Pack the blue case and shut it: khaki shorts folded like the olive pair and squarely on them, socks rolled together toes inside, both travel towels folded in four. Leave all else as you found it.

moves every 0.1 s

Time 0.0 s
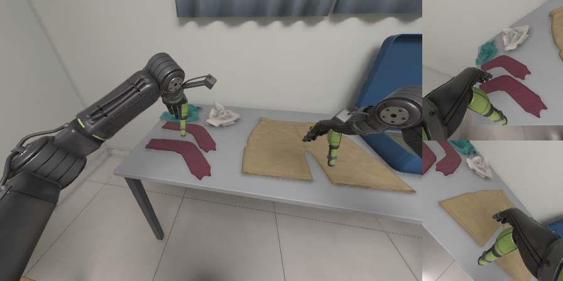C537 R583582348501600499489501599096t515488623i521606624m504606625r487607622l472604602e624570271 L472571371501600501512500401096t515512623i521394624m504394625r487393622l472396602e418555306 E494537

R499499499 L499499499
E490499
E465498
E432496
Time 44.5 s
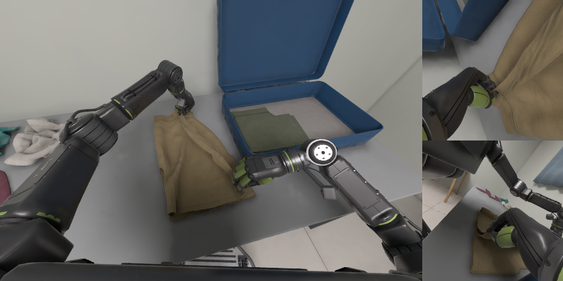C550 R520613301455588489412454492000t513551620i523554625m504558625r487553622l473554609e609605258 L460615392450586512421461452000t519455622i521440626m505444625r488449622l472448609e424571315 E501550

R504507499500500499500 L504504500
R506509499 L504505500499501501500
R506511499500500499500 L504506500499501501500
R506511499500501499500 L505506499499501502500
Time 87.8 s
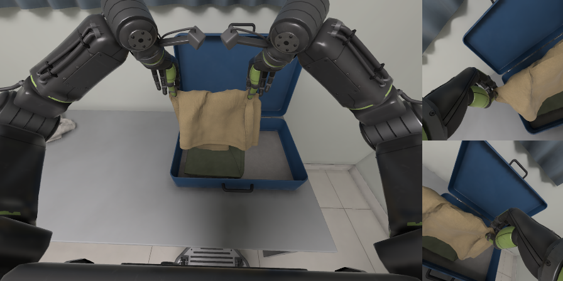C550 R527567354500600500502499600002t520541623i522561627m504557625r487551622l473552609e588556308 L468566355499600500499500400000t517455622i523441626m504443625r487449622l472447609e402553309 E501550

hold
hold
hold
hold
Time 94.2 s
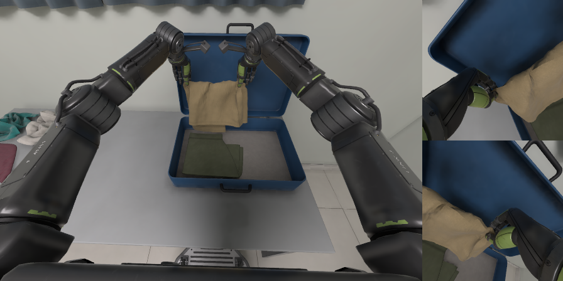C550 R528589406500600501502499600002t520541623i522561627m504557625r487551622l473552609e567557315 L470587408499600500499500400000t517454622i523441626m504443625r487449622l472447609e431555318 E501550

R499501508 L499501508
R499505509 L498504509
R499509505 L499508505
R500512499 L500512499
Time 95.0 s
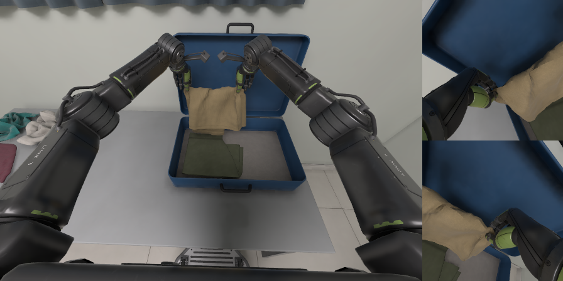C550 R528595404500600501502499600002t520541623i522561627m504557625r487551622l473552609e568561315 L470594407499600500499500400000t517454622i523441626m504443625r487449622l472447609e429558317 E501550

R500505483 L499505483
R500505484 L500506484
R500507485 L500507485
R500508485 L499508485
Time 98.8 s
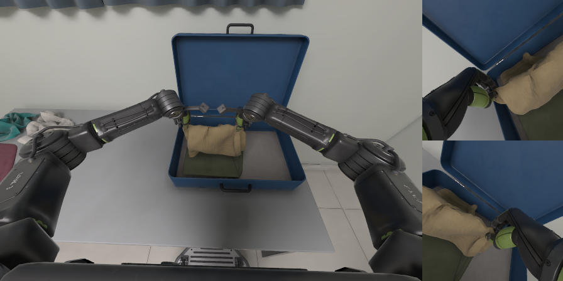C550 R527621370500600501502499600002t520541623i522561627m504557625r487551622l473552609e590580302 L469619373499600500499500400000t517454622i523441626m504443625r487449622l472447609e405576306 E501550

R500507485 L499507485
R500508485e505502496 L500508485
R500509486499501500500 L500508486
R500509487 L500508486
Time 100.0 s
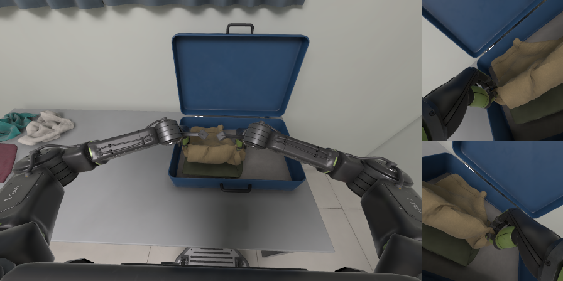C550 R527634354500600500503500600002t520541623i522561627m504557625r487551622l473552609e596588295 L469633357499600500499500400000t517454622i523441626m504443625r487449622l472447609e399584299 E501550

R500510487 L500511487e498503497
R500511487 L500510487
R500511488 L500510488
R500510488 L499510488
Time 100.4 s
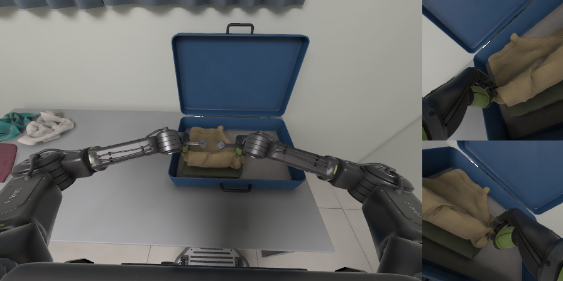C550 R527639349500600500503500600002t520541623i522561627m504557625r487551622l473552609e597590292 L469638352499600500499500400000t517454622i523441626m504443625r487449622l472447609e398586297 E501550

R500507490 L500508490
R500506492 L500505493
L500503495
hold
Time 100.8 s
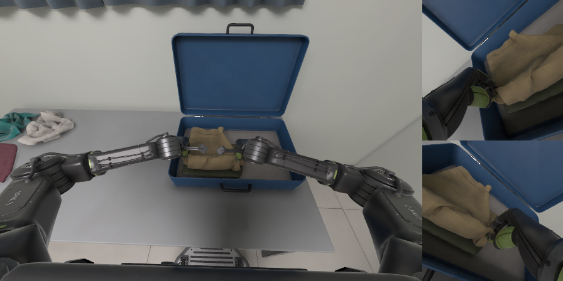C550 R527642346500600500503500600002t520541623i522561627m504557625r487551622l473552609e597592291 L469640349499600500499500400000t517454622i523441626m504443625r487449622l472447609e397587296 E501550

hold
hold
hold
hold
R501499500
hold
hold
R500499499
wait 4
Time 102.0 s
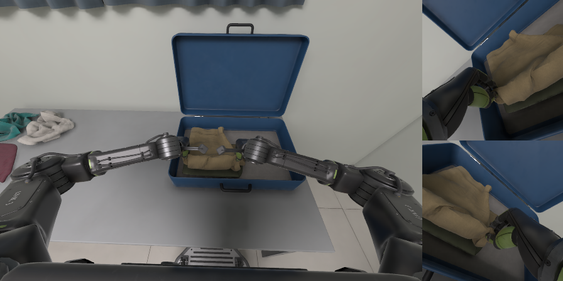C550 R527642347500600500503500600002t520541623i522561627m504557625r487551622l473552609e597592291 L469640349499600500499500400000t517454622i523441626m504443625r487449622l472447609e397587295 E501550

R500500497 L500500497500500501500
R501501495500500501500 L501501495500500502500
R501502494500500502500 L501502494500500503500
R501502494500500503500 L501502494
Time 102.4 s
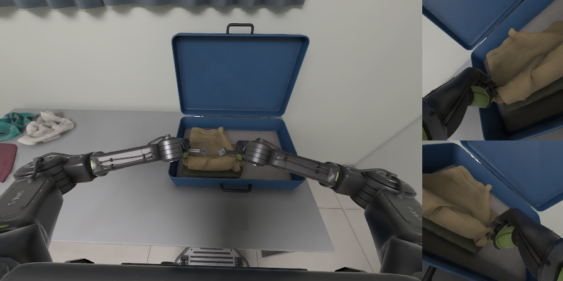C550 R527643345498600500503500600002t520541623i522561627m504557625r487551622l473552609e598592289 L469641348496600500499500400000t517454622i523441626m504443625r487449622l472447609e398588296 E501550

R500502494500500503500e505498497 L500502494500500502500
R500501494500500503500 L500502494500501503500
R501501495 L501502494500501503500
R501502495500500502500 L501502494500500503500
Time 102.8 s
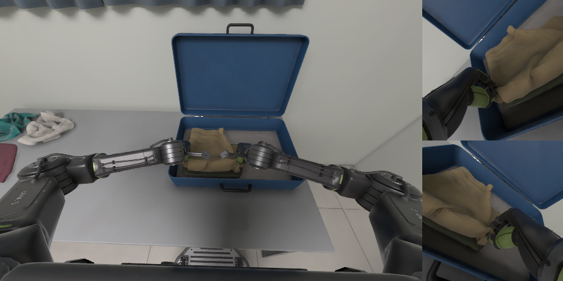C550 R527644343495600500502500600002t520541623i522561627m504557625r487551622l473552609e600592288 L469643346493600500498500400000t517454622i523441626m504443625r487449622l472447609e399589296 E501550

R501502494500499503500 L500502494500500503500
R501502494501499503500 L500502494500500503500
R501502495501500503500 L501503495500500503500
R500502495500500503500 L501503495500500504500
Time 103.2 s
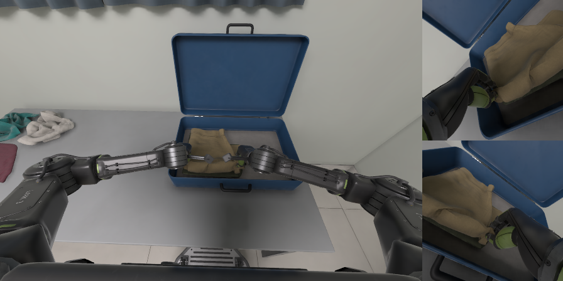C550 R527645341490599501502499600002t520541623i522561627m504557625r487551622l473552609e602593285 L469644344488599500498500400000t517454622i523441626m504443625r487449622l472447609e400590297 E501550

R500503495500500503500 L500503495500500504500
R500503495500500503500 L500503495
R500503495 L500503495500500501500
R500503495 L500503495
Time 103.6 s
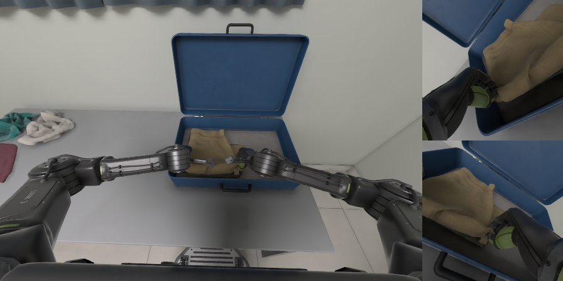C550 R527647339487599501502500600002t520541623i522561627m504556625r487551622l473552609e603594283 L469646342485599500498500400000t517454622i523441626m504443625r487449622l472447609e402591297 E501550

R500503495 L500503495500500501500
R500503495 L499503495
R500504495 L499503496
R500504495 L499504496
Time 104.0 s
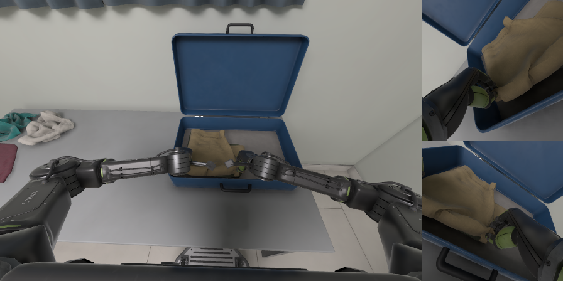C550 R527649338487599501502500600002t520541623i522561627m504556625r487551622l473552609e604595282 L469648341484599500498500400000t517454622i523441626m504443625r487449622l472447609e402592296 E501550

R500503496 L500504496
R499503497 L500503496
R499504497 L500503497
L499502498
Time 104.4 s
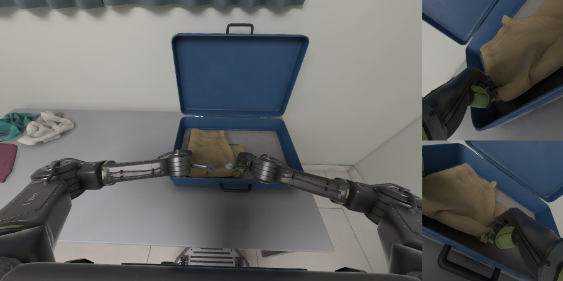C550 R527651337487599501502500600002t520541623i522561627m504557625r487551622l473552609e603596281 L469650340484599500498500400000t517455622i523441626m504443625r487449622l472447609e402593296 E501550

R500500498
hold
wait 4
L499500499
hold
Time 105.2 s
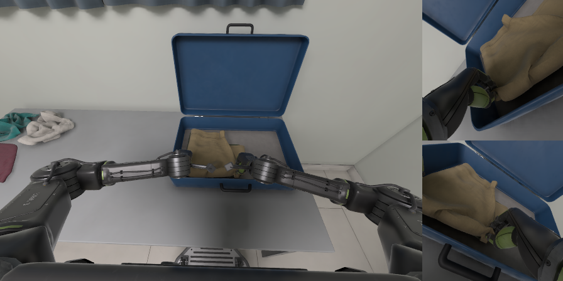C550 R527651337487599501502500600002t520541623i522561627m504557625r487551622l473552609e603596281 L469650340484599500498500400000t517454622i523441626m504443625r487449622l472447609e402593295 E501550

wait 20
Lt504465478
Rt497517493i499484495m501494498r500501500l500502500 Lt503473484i497523490m501510495r500499500l500499500
R500499500t496505498i499492497m500499499r500505500l500506500 Lt500492496i497511496m500504498r500495500l500495500
Rt495495501i499497499m500502500r500508500 Lt499508502i501503499m500498500r500492500l500494500
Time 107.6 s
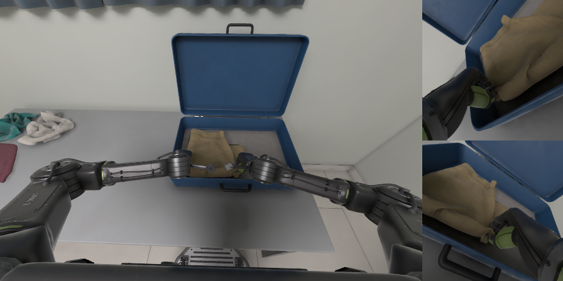C550 R527651337487599501502500600004t519539624i521560626m504557625r487554622l473556609e603596281 L469650340484599500498500400000t516455622i519440626m504444625r487446622l472444609e402593295 E501550

Rt495494501i499499499l500506500 Lt499511503i503502499r500493500l500494500
Rt495495500i500499499m500502500l500504500 Lt498511503i502501499m500497501l500496500
Rt497496500i500501499m500503500r500503500l500505500 Lt499510501i501498499m500497500r500497500l500496500
Rt498497500m500502500l500503500 Lt500504500i501498500m500498500
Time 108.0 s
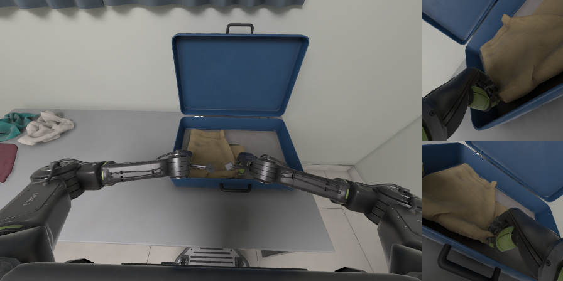C550 R527651337487599501502500600013t514532625i521560625m504560625r487560622l473562609e603596281 L469650340484599500498500400013t515469625i521441625m504440625r487440622l472438609e402593295 E501550

Lt500500499i500498500
Rt501500500 Lr500499500
Rt501500500i500502500m500502500r500502500l500502500 Lt500501500i500498500m500498500r500498500l500498500
L500498500t500501500r500498500
Rt501498500i500503500m500503500r500504500l500503500 Lt500503500i500497500m500497500r500497500l500497500
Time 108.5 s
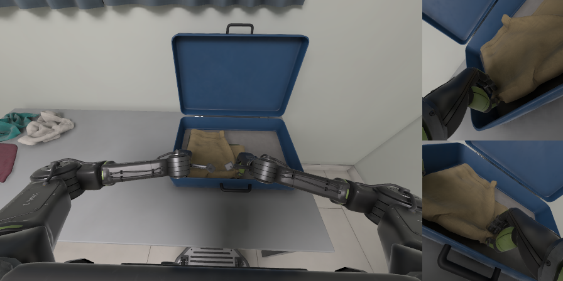C550 R527651337487599501502500600016t514531625i521562625m504562625r487563622l473565609e603596281 L469650340484599500498500400016t515469624i521438625m504438625r487437622l472435609e402593296 E501550

hold
hold
Lr500499500
Rt500498500i500502500m500502500r500502500l500502500 Lt500502500i500498500m500498500r500498500l500498500
Lr500498500
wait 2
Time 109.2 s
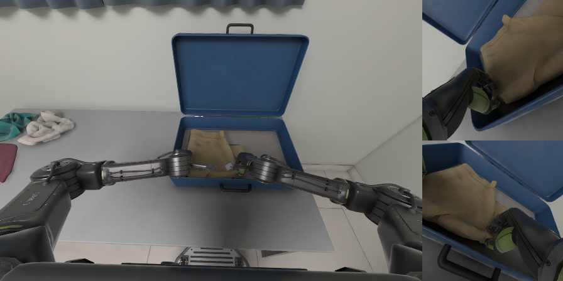C550 R527651337487599501502500600023t515528625i521565625m504566625r487567622l473568609e603596281 L469650340484599500498500400022t514472624i521435625m504434625r487434622l472432609e402593296 E501550

Rt500498500i500502500m500502500r500502500l500502500 Lt501502500i500498500m500498500r500498500l500498500
hold
Ri500502500 L500498499l500498500
hold
R500498500m500501500l500501500 Li500499500m500499500r500499500
R500496500 L500497499
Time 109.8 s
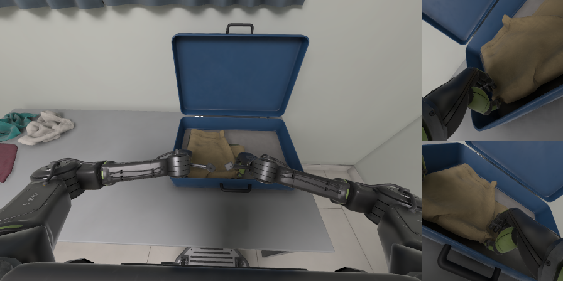C550 R527651337487599501501500600027t515526625i521568625m504568625r487569622l472570609e603596281 L469649340484599500498500400026t515474624i521433625m504432625r487432622l472430609e402593296 E501550

R500494499 L500494499
R501489499 L500489500e499493504
R502483499 L500484500
R503479499 L499481499
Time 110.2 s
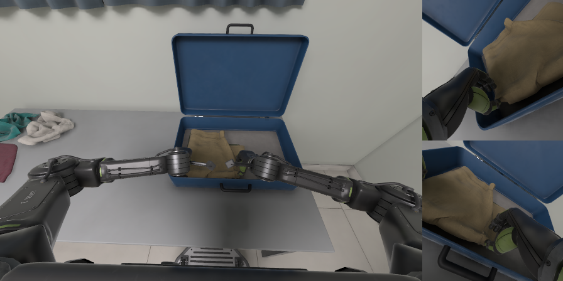C550 R527648337487599501502500600027t515526625i521568625m504568625r487569622l472571609e604594281 L469646340484599500498500400027t515474624i521432625m504432625r487431622l472430609e401591297 E501550

R503478498 L499480499
R503477499 L499479499
R503477499 L498479499
R503481499e505489504 L498483499
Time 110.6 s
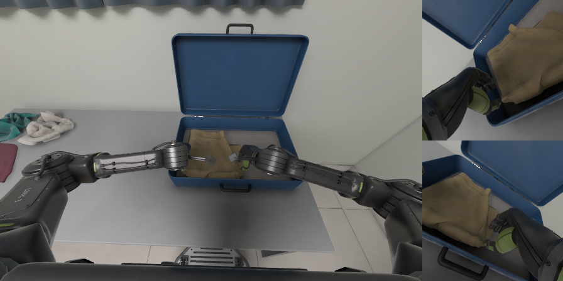C550 R529637337487599501502499600027t515526625i521568625m504568625r487569622l472571609e606590282 L468637340484599500498500400027t515474624i521432625m504432625r487431622l472430609e400588298 E501550

R502486499 L498488499
R501492499 L499493499
hold
hold
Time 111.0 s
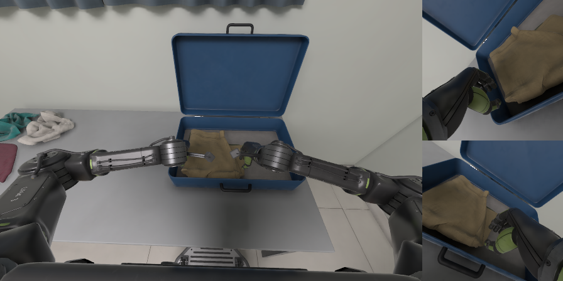C550 R529634337487599501502500600027t515526625i521568625m504568625r487569622l472571609e607588283 L468634340484599500498500400027t515474624i521432625m504432625r487431622l472430609e400586298 E501550

R503492497500500499500t500499500i500501500m500501500r500501500l500501500 L495492498500500498500t500502500i500499500m500499500r500499500l500499500
R508484494500500498500t500497500i500503500m500503500r500503500l500503500 L490483495500500497500t500504500i500497500m500497500r500497500l500497500
R513476490500500496500 L483474492501500495500t500503500e477483490
R517471487500500495500t500496500i500504500m500504500r500504500l500504500 L477470491500500494500t500504500i500496500m500496500r500496500l500496500
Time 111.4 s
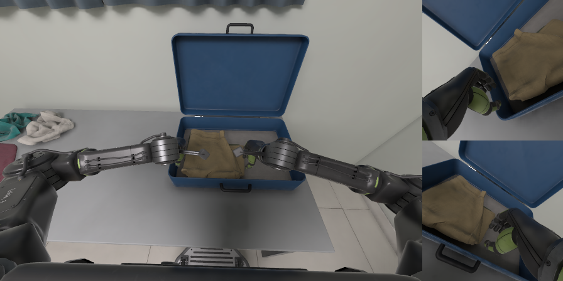C550 R532630335489599500502500600031t515524625i521570625m504570625r487571622l472573609e610585282 L465629338487599500498500400032t515477624i521430625m504430625r487429622l472428609e394583296 E501550

R520469487500500494500 L473468492500500493500
R522470487499499494500t500496500i500504500m500504500r500504500l500504500 L472470493500500493500t500504500i500496500m500496500r500496500l500496500
R524471486499497495500 L470471496500503494500
R526472486500495496500t500495500i500504500m500504500r500504500l500504500 L469472499499505496500t500505500i499496500m500496500r500496500l500495500
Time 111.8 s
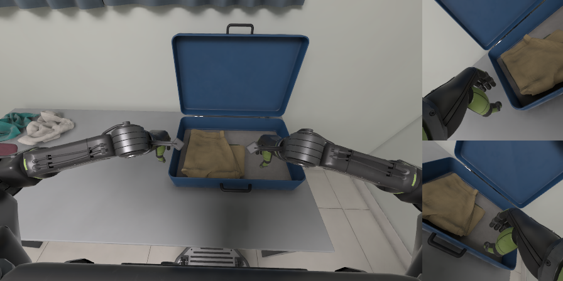C550 R541617330497600500501500600039t515520625i521574625m504575626r487575622l472577609e616576279 L454616336497600501498501400040t515481624i522426625m504425625r487425622l472423609e380573285 E501550

R527474486500492498500i500503500 L467473500499508498500
R528475487500490499500t500496500i500504500m500503500r500503500l500503500 L467476500500510499500t500504500i500497500m500497500r500497500l500496500
R524480489500491500500l500502500 L472481500500509500500t500502500
R517487492500493500500 L480487500500506500500
